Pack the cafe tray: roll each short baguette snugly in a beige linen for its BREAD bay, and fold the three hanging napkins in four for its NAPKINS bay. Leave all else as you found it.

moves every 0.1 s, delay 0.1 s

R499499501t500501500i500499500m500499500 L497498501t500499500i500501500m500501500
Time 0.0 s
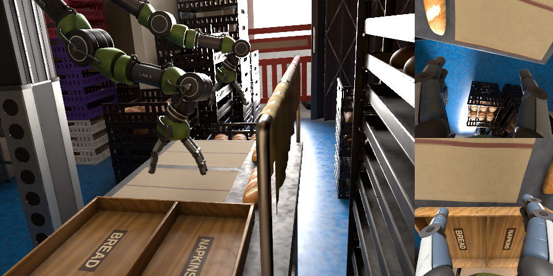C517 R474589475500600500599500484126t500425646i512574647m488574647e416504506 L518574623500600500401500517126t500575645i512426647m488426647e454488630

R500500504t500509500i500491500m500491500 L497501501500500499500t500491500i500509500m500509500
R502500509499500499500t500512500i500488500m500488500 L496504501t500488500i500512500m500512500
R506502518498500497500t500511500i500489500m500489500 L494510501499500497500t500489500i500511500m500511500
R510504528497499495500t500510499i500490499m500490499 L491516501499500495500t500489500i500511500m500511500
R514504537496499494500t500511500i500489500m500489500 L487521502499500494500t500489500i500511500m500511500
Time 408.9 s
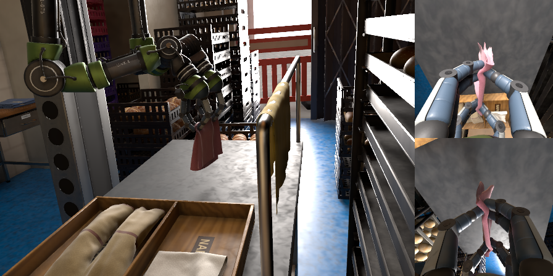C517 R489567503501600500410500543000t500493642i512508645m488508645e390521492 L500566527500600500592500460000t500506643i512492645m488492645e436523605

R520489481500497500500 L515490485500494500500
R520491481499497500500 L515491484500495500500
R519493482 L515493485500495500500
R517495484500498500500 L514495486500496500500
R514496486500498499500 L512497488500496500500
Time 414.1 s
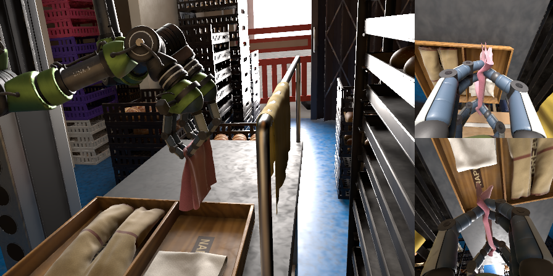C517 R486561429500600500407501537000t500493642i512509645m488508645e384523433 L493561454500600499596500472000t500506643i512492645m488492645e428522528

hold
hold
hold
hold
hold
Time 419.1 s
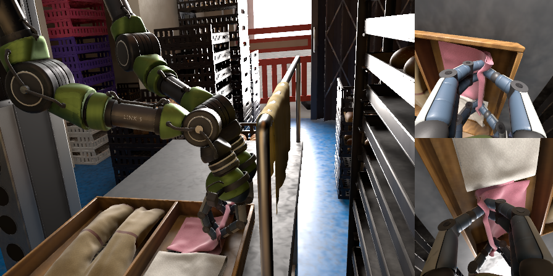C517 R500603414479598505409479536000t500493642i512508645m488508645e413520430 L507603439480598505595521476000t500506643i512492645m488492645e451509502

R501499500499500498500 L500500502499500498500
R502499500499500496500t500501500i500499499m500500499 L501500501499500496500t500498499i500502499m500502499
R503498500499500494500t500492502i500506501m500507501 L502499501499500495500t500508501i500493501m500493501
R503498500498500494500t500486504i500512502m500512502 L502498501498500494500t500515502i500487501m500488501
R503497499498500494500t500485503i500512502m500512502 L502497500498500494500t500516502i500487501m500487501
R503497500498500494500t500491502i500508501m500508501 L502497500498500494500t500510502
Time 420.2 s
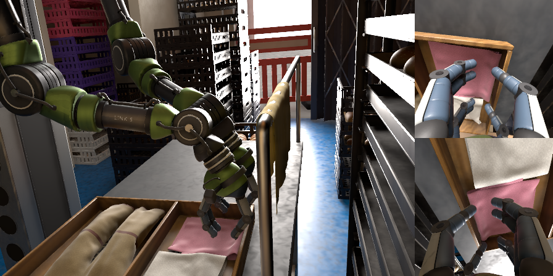C517 R503601413493600502407493536026t500478646i512521647m488521646e408521431 L509602439494600502597507475026t500523645i512479646m488479646e446513506

R497485502499500496500 L498485501499500496500
R496481502 L495481503499500497500
R494477503500500498500 L494477503
R492474503 L492474503
R492474503499500499500 L492474503500500499500
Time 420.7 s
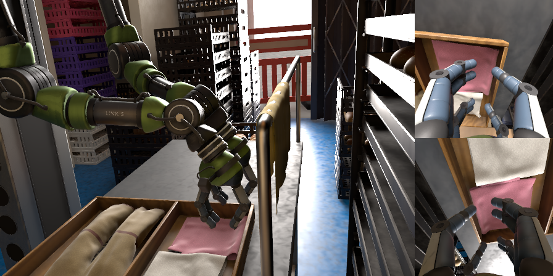C517 R502595414499600501407499536026t500478646i512521647m488521646e402522432 L509595439499600500597501475027t500523645i512479646m488479646e442515510

R492479503 L492478503
R494484503 L494484503500500499500
R496490502 L496490502
hold
hold
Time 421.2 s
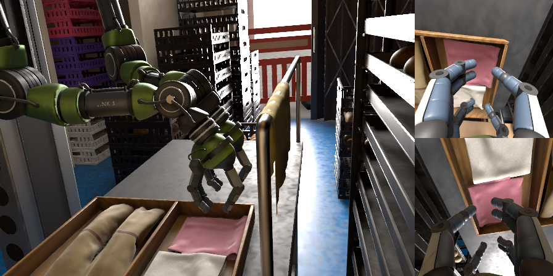C517 R499587414500600500407500536026t500478646i512521647m488521646e398522432 L506587440500600500597500475027t500523645i512479646m488479646e439517514

hold
R500499501500500499500
hold
R499497500t500492500i500508500m500508500 L499497500t500505500i500495500m500495500
R498493499500501500500t500490500i500509500m500509500 L499494500
R498487497500502500500i500508500m500508500 L499487500
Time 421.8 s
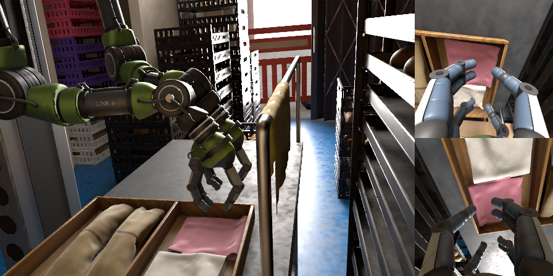C517 R499586414500600500407500536029t500477646i512522647m488522646e397522432 L506586440500600500597500475028t500523645i512478646m488478646e439517514

R498480496500503500500 L499480499
R497472493500503500500 L499472498i500499500
R497465491500504500500 L499465497
R496460488500505500500 L499460497
R496456487500505500500 L500456496
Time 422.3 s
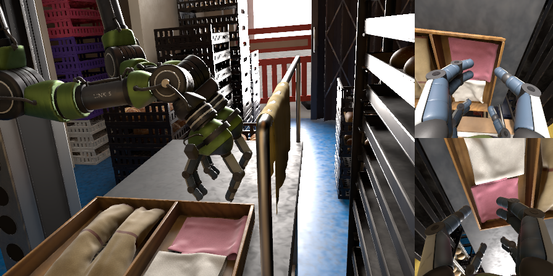C517 R499577412500600500408500540045t500468646i512530647m488530647e397522432 L506577439500600500597500475036t500528645i512474647m488474646e438517514

R496454486500505500500 L500455495
R497454486500505501500 L500454495
R497454484500506501500 L500454494
R497454483500506501500 L501453493500501500500
R497454481500506500500 L502452492
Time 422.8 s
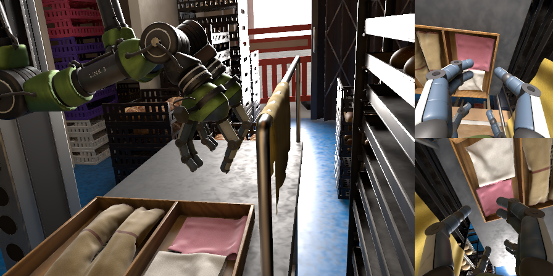C517 R498559406500600500412500547045t500468646i512530647m488530647e399522431 L506559437500600500597500475036t500528645i512474647m488474646e440516511

R498454480500506500500 L503452492
R500454480500507500500 L504453490500501500500
R502455479499507500500 L505455490
R503457479499506501500 L508457489
R506460479499505501500 L511459489500501500500
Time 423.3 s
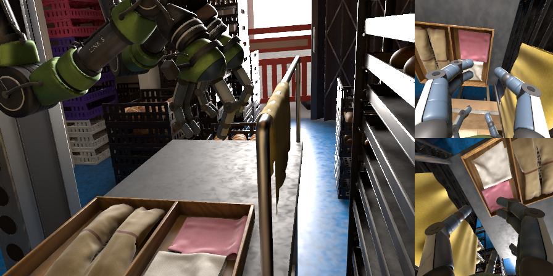C517 R498539397501600500417500555045t500468646i512530647m488530647e407521428 L508539432500600500597500474036t500528645i512474647m488474646e444513504

R511462479 L517461488
R518463477500502500500 L524464487500501500500
R526468477 L530469486500501500500
R532475477 L535477485500501500500
R535484479 L536486486
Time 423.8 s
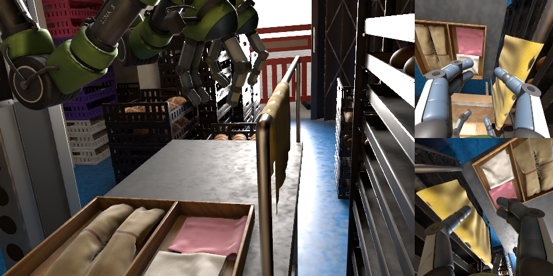C517 R504523387500600500419500559045t500468646i512530647m488530647e422516422 L516523427500600500596500473036t500528645i512474647m488474646e453505494

R534492483500499500500 L535493487
R531497487 L531498490
R527500490 L526501492
R522502492499499499500 L521502495
R516502495 L515502496
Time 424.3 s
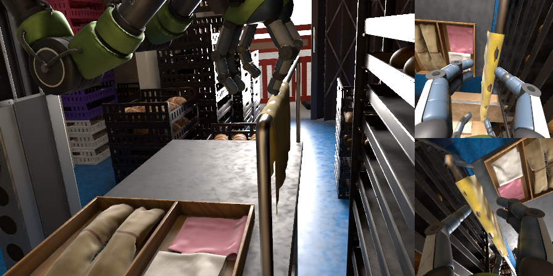C517 R518520379499600501419499559045t500468646i512530647m488530647e435509416 L531520421500600500596500472036t500528645i512474647m488474646e462496488

R510501498 L510501498
R504500500
hold
hold
hold
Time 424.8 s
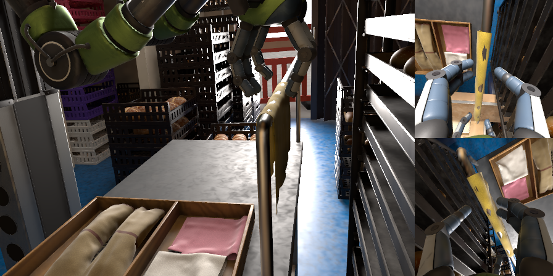C517 R523521377500600500418500558045t500468646i512530647m488530647e438507415 L536521420500600500596500472036t500528645i512474647m488474646e465493487

hold
hold
R499499502 L499499502
hold
R499498503
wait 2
L499499502
hold
R498501501 L499501502
R497504502 L497504502
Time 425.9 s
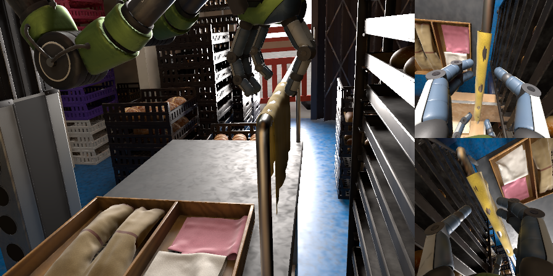C517 R523521378500600500418500558045t500468646i512530647m488530647e437507415 L536521420500600500596500472036t500528645i512474647m488474646e465493487

R496508502 L496508503
R496509503 L496509503
R497510502 L497510502
R497510502 L498510502
R498510502 L498511502
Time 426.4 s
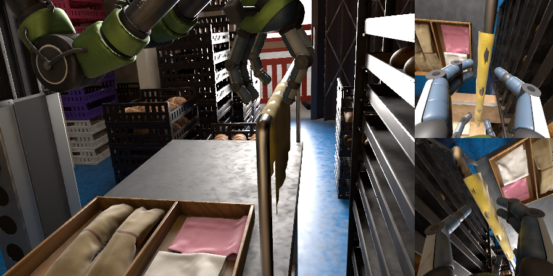C517 R522523378500600500418500558045t500468646i512530647m488530647e436508416 L535523420500600500596500472036t500528645i512474647m488474646e464495488

R499510502 L499510502
R499509502 L499509502
R499507502 L499507502
R499504501 L499505502
R499502501 L499502501
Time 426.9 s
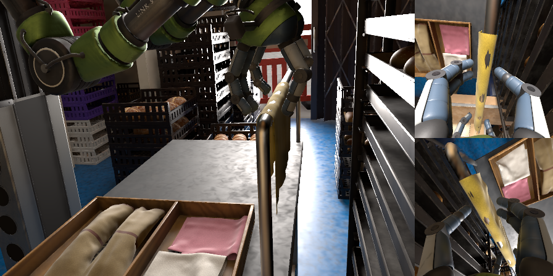C517 R522528378500600500418500558045t500468646i512530647m488530647e434510416 L534528420500600500596500472036t500528645i512474647m488474646e463496489

L499500501
hold
hold
Rt500505500i500496500m500496500 Lt500497500i500504500m500504500
Ri500495500m500495500 Lt500496500i500505500
Rt500506500i500495500m500495500 Lt500496500m500504500
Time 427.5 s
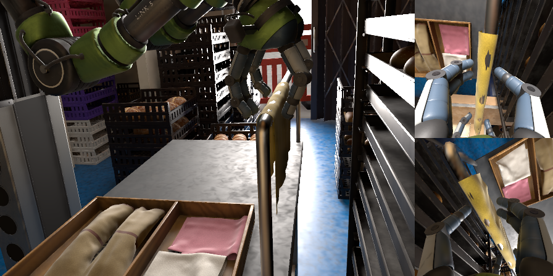C517 R522529378500600500418500558044t500469646i512530647m488530647e433510417 L534529420500600500596500472036t500527645i512474647m488475646e463496489

Rt500506500i500495500m500495500 Lt500496500i500505500m500504500
Rt500506500i500495500m500495500 Lt500496500i500505500m500504500
Rt500506500i500495500m500495500 Lt500496500i500505500m500504500
Rt500506500i500495500m500495500 Lt500496500i500505500m500504500
Rt500506499i500495500m500495500 Lt500496500i500505500m500504500
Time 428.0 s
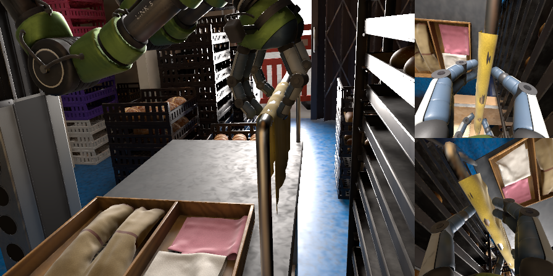C517 R522529378500600500418500558028t500477646i512522647m488522647e434510417 L534529420500600500596500472022t500521645i512482647m488481646e463496489

Rt500507499i500495500m500495500 Lt500496500i500505500m500504500
Rt500502499i500495500m500495500 Lt500495500i500506499m500504500
Ri500495500m500495500 Li500502499m500505500
Ri500495500m500494500 Lt500499500m500505500
Ri500495500m500494499 Lt500499499m500506500
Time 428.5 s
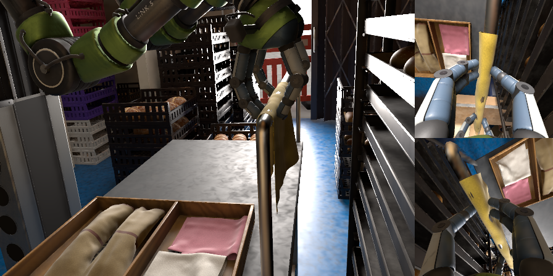C517 R522529378500600500418500558021t500478646i512515647m488517647e434510417 L534529420500600500596500472018t500519646i512483647m488485647e463496489

Rt500502499i500495500m500493499 Lm500507499
Ri500495500m500495499 Lm500507499
Ri500494500m500497499 Lm500503499
Rt500502500i500494500 Lt500495498i500503499m500505498
Rt500502499i500493499 Lt500492498i500504499m500507497
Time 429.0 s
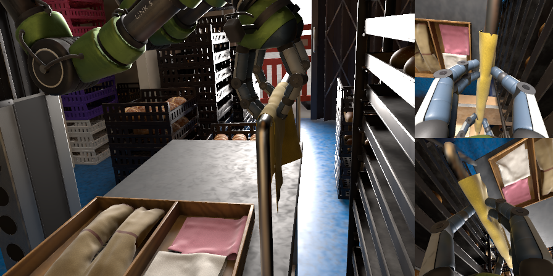C517 R521529378500600500418500558020t500476646i512510648m488515648e433510417 L534529420500600500596500472018t500520646i512484647m488487648e463496489

Rt500504499i500496498m500495498
Rt500508498i500494497m500492498 Lt500493498
hold
Rt500508498
Rm500492497
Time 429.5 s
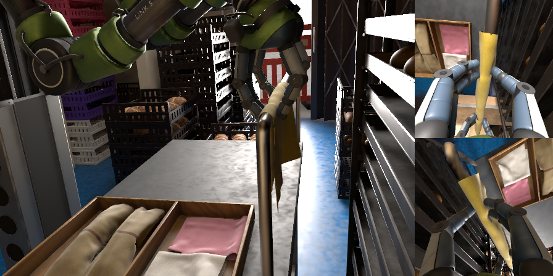C517 R521529378500600500418500558018t500477646i512508647m488515648e434510417 L534529420500600500596500472017t500520646i512484646m488487648e463496489

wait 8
R500498501 L500498502
R500496501 L500497502
R501495501 L500496501
R501494501 L500495501
R501494501 L500494501
R501493501 L500494502
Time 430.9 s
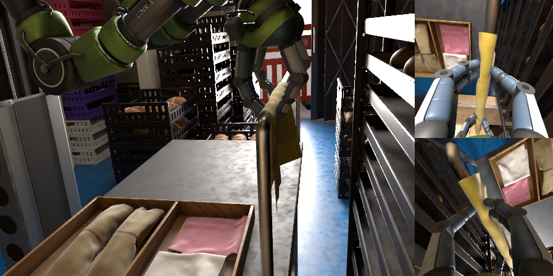C517 R522528378500600500418500558017t500478646i512508647m488516648e434510416 L534528420500600500596500472016t500519646i512485646m488486648e463496489

R501493501 L500494502
hold
R501495502 L499497501i500502499
Ri500495498 L500498501t500497499m500506498
R501498501m500493498 L500498501
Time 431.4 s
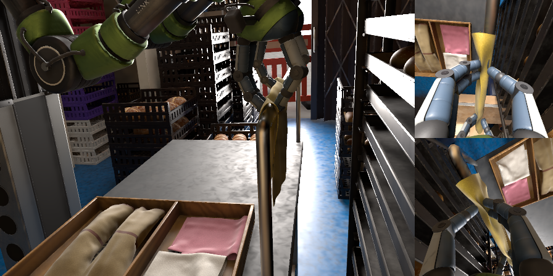C517 R522526378500600500418500558012t500481645i512507647m488514647e435509416 L534526420500600500596500472009t500515644i512487646m488489647e463495488

Rt500502499i500497499 Lt500498500i500501500
R501498501 L500498501
R501498501 Li500501500m500503499
Lt500499500i500501500m500504499
Rm500494498 Li500502500
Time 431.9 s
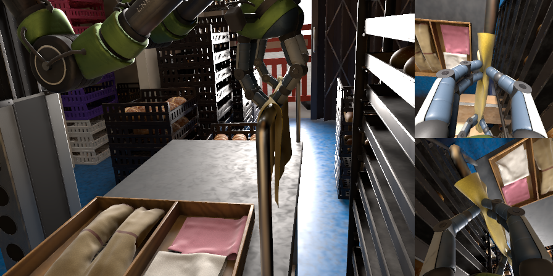C517 R522525378500600500418500558006t500485643i512504646m488512647e435509416 L535525420500600500596500472004t500512644i512489645m488493645e464495488

Lt500499500
Lt500499500
Li500501500m500501500
Lt500499500m500502500
Li500501500
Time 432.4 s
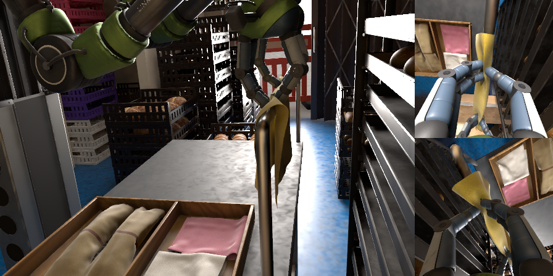C517 R522525378500600500418500558005t500485643i512502645m488512647e435509416 L535525420500600500596500472001t500511644i512491645m488495645e464495488

Lt500499500
L500499502t500498500i500501500
Li500501500
Lm500502500
Li500502500
